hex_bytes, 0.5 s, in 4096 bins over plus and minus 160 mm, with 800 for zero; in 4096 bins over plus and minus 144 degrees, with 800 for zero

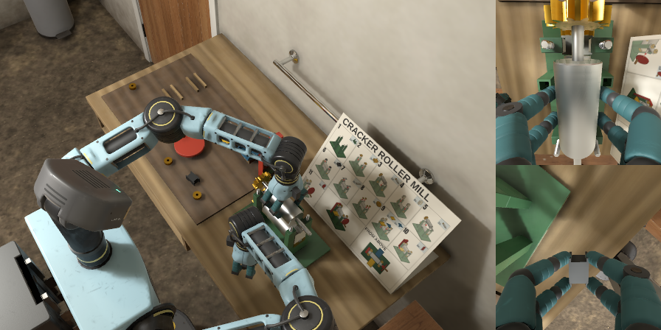R -6 1200 517, 0 100 0, -30 0 -96, 17, tips 19 -16 130, 19 17 131, -19 17 130, -19 -16 130. L 89 1122 653, 0 100 1, 81 0 59, 42, tips 19 28 130, 19 -30 131, -19 -30 131, -19 29 131. Base. Camera 2119, 0 82 57, 100 1 0

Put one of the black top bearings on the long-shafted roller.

800800800800800800FC08008008008008008008008008008008008008067FF81D800800800C18800800800800800800800800800800800800800800800
